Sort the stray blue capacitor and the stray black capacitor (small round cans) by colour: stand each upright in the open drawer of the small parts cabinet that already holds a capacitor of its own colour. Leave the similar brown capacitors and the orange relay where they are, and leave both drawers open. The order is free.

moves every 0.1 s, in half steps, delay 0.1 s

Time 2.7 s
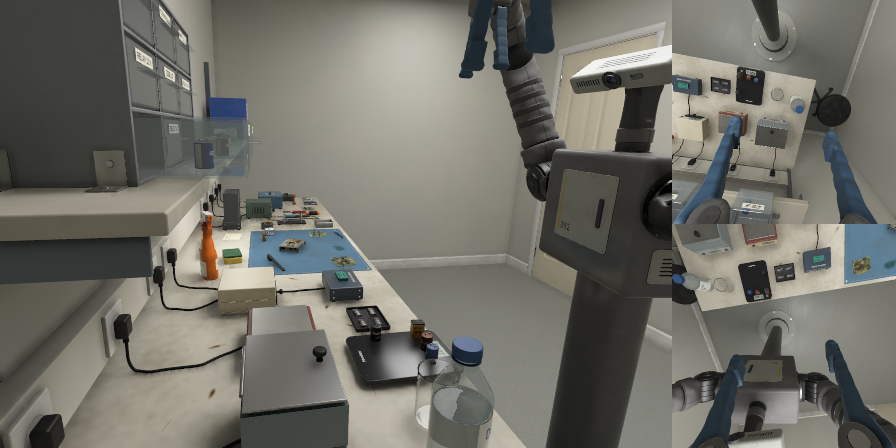C513 R584466479500600500481500598124e627444536 L554476383500600500519500402124e623451359

hold
L501510506498504498500
L501528515497508495500e485514485
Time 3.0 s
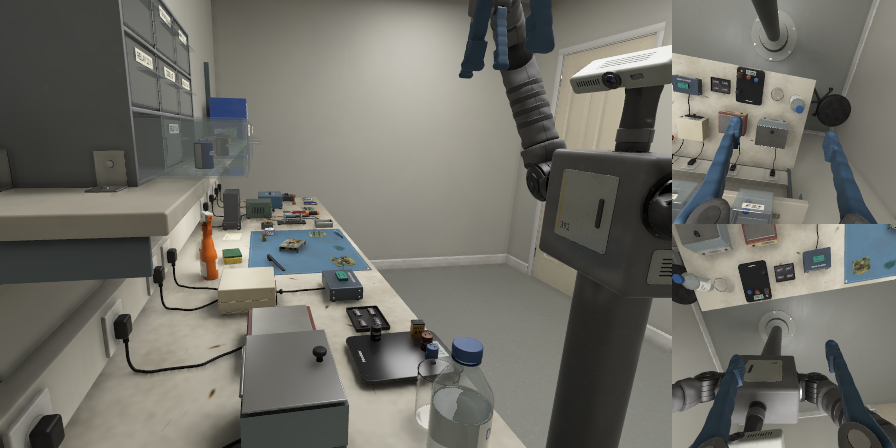C513 R584466479500600500481500598124e627444536 L554476383500600500519500402124e623451359

L501558529492518490500e472524478
L500590543487528485500
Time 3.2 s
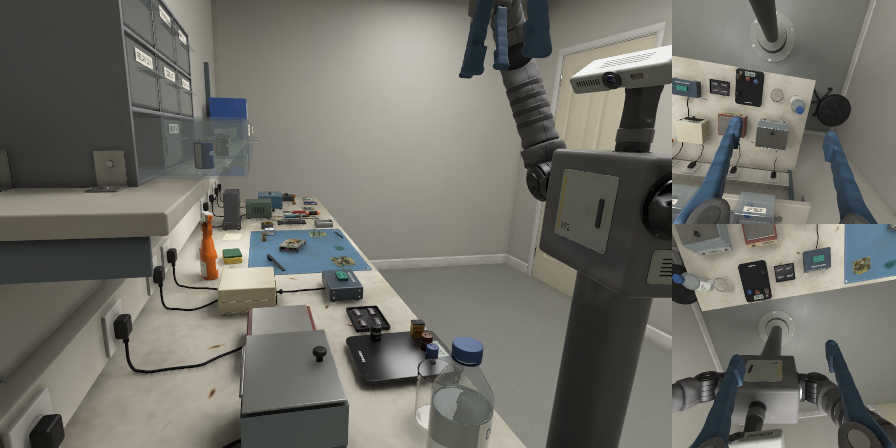C513 R584466479500600500481500598124e627444536 L554479384501600499516499401124e623451359

L502616555482540478500
L502636565477550471497
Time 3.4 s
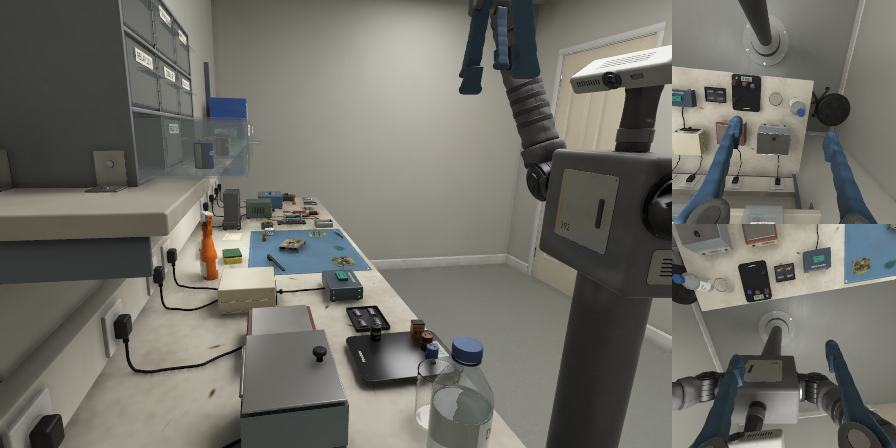C513 R584466479500600500481500598124e627444536 L554486388505600495508494401124e620454357

L503644568475558469500
L502646565474562466487
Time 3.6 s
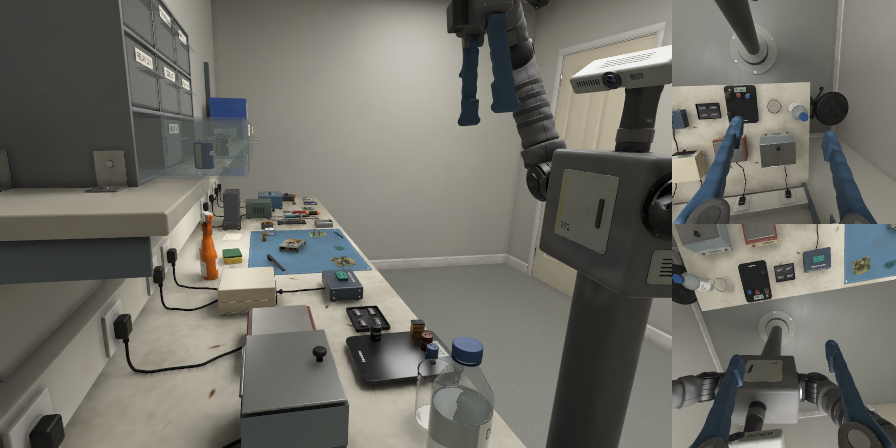C513 R584466479500600500481500598124e627444536 L554497393512598487493487401121e615456357

L504640564472564464500
L503636560472566464486
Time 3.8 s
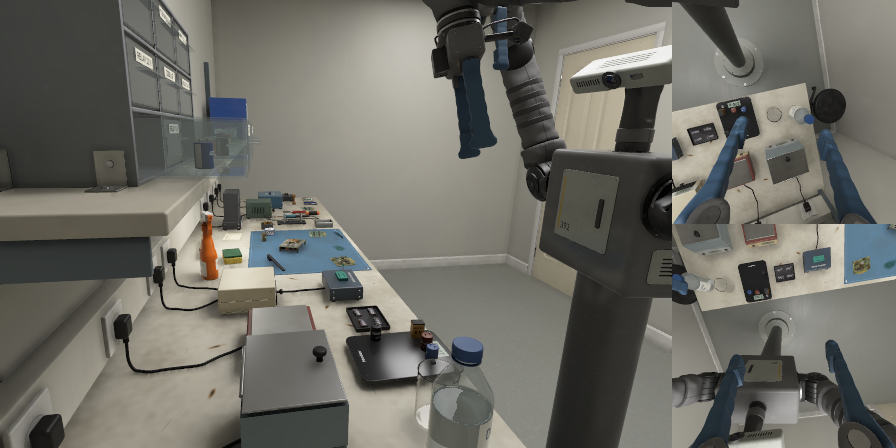C513 R584466479500600500481500598124e627444536 L554509398518596477475481405108e609458361

L501634557470566464500
L500632553472566464486
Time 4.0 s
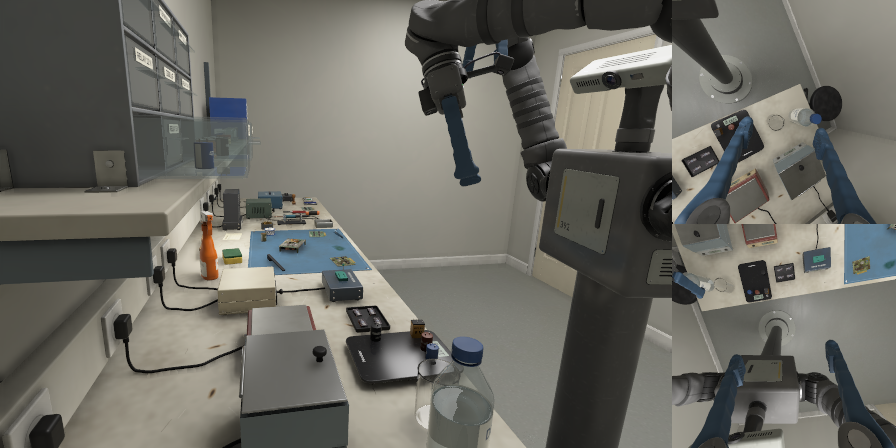C513 R584466479500600500481500598124e627444536 L554520403522591465456477413095e602460367

L500632553472566464500
L498632551472566464486
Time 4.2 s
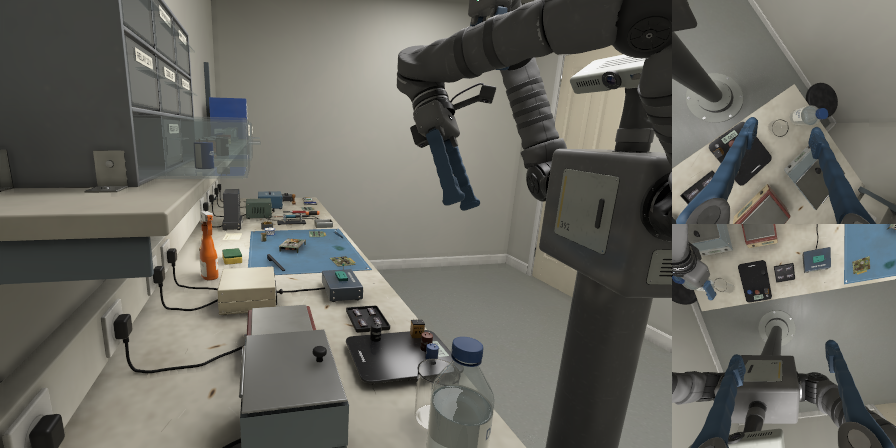C513 R584466479500600500481500598124e627444536 L554531407524585453438476425081e596463375

L498636551472566464500
L498640551472566464488
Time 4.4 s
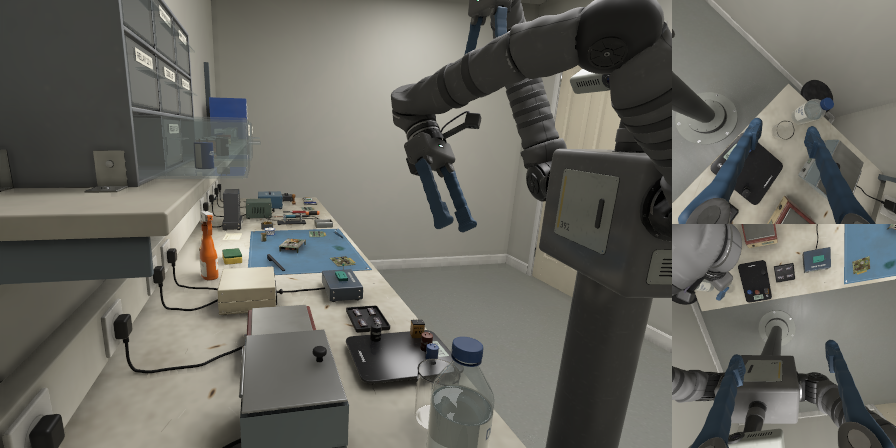C513 R584466479500600500481500598124e627444536 L554541412523578442423478440067e590466383

L498646551472564466500
L497652550472564466500
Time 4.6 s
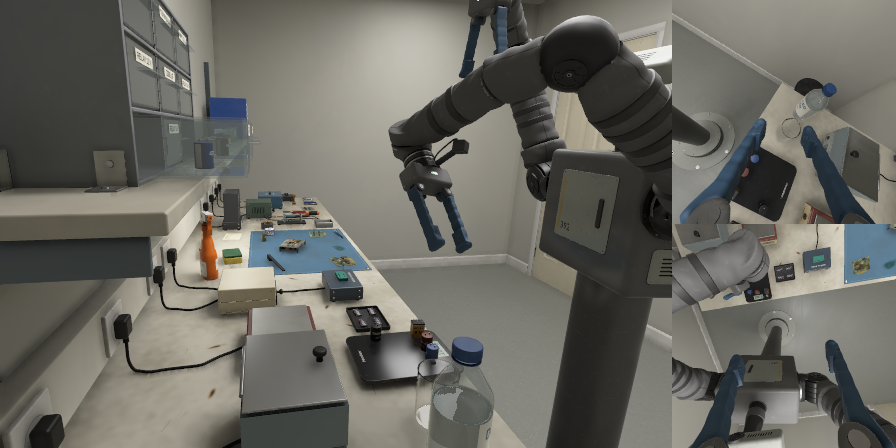C513 R584466479500600500481500598124e627444536 L554553416519571432412482457056e584471393

L497654546475560469500
L496656542477554471500
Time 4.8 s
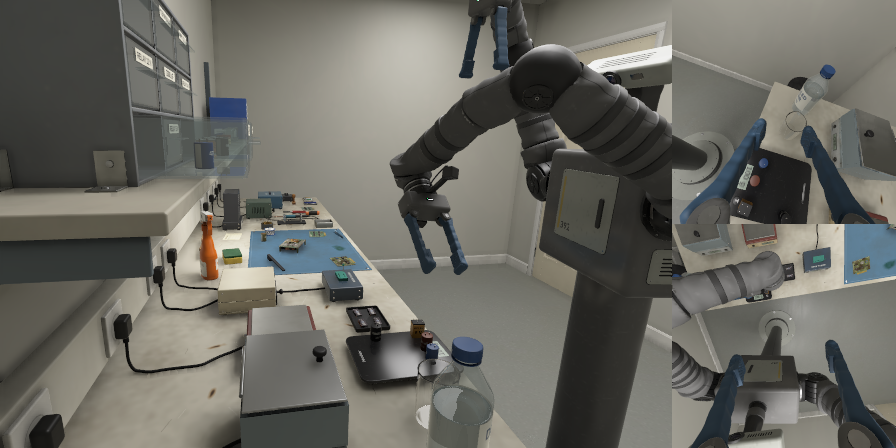C513 R584466479500600500481500598124e627444536 L554565420513563424404488474056e580479403

L498644534484542479500e459618574
L499630524489528486500e465612546
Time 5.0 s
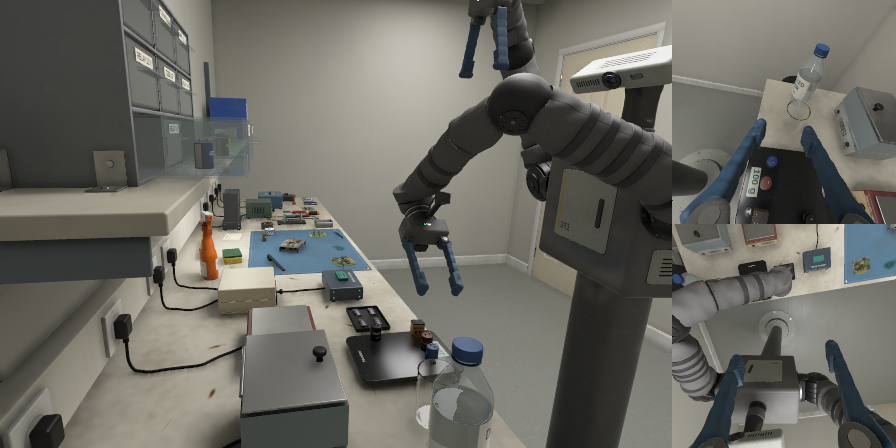C513 R584466479500600500481500598124e627444536 L553577423506557418401496489056e576487413

L499602516495516493500e470596517
L498576508e475576501
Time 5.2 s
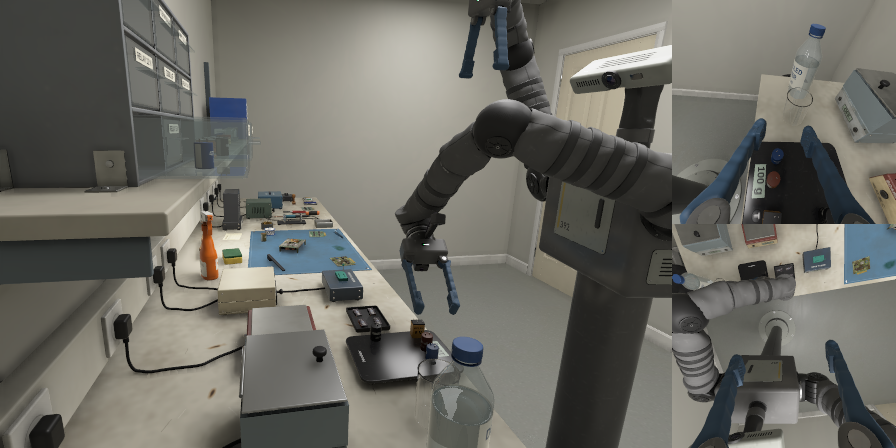C513 R584466479500600500481500598124e627444536 L553588425502554416400500497056e573497418

L499548504e483550491
hold
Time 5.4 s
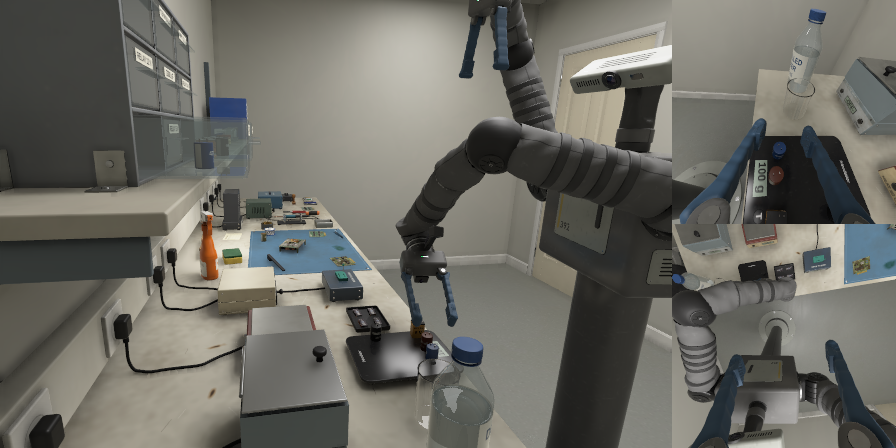C513 R584466479500600500481500598124e627444536 L553594426501554416400500499056e571504419

hold
hold
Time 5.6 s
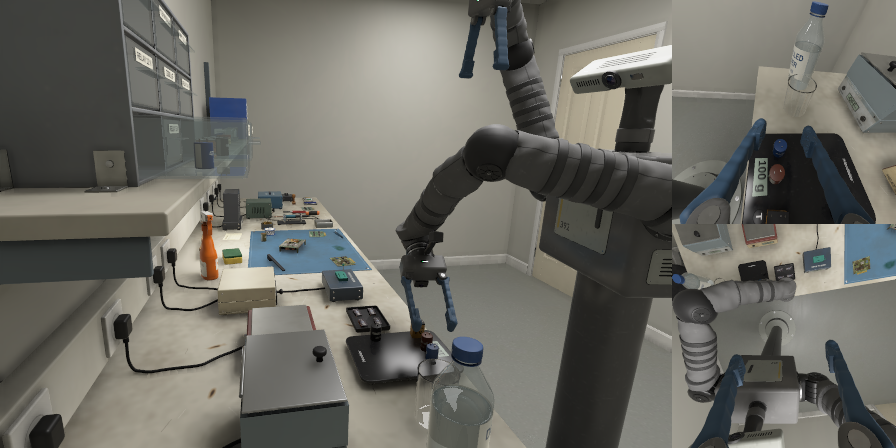C513 R584466479500600500481500598124e627444536 L553596426501554416400500499056e570507418

L500504500
L500516498
